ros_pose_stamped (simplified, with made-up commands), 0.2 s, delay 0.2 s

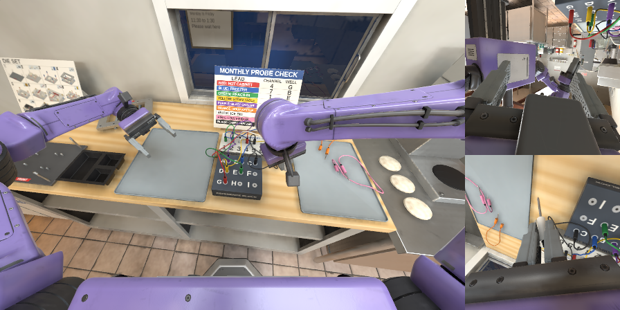R 396 -153 214, 21 -33 -92, -22 90 -37, 12. L 476 235 217, -56 -74 -36, 76 -64 13, 94. Base. Head 0 52. Camera 125 0 595, 62 0 -78, 0 -100 0
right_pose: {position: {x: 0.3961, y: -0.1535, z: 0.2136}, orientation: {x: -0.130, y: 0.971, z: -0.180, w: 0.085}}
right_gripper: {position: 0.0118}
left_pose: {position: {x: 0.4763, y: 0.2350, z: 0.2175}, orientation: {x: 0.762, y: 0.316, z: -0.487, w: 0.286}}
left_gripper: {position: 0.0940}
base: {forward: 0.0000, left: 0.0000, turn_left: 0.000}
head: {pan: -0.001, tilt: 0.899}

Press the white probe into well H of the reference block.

right_pose: {position: {x: 0.3886, y: -0.0536, z: 0.1964}, orientation: {x: 0.008, y: 0.956, z: -0.067, w: 0.286}}
right_gripper: {position: 0.0000}
left_pose: {position: {x: 0.4768, y: 0.2352, z: 0.2172}, orientation: {x: 0.762, y: 0.316, z: -0.487, w: 0.286}}
head: {pan: -0.001, tilt: 0.897}
